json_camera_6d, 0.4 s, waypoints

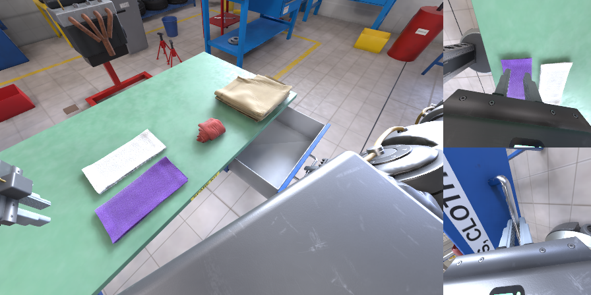R 401 105 782, -53 3 85, 52 80 30, 12. L -376 135 352, 0 59 81, -50 -70 51, 28. Base. Head -30 54. Camera 1365, 0 -59 -81
{"right": {"position": [0.401, 0.105, 0.782], "rotation": [0.667, -0.604, 0.436, 0.523, 0.796, 0.304], "gripper": 0.012}, "left": {"position": [-0.376, 0.135, 0.352], "rotation": [-0.867, 0.402, -0.293, -0.498, -0.700, 0.511], "gripper": 0.028}, "base": [0.000, 0.000, 0.000], "head": [-0.525, 0.942]}

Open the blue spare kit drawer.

{"right": {"position": [0.428, 0.125, 0.767], "rotation": [0.669, -0.601, 0.437, 0.525, 0.799, 0.295], "gripper": 0.000}, "left": {"position": [-0.376, 0.135, 0.351], "rotation": [-0.867, 0.402, -0.293, -0.498, -0.701, 0.511], "gripper": 0.028}, "base": [0.000, 0.000, 0.000], "head": [-0.525, 0.942]}
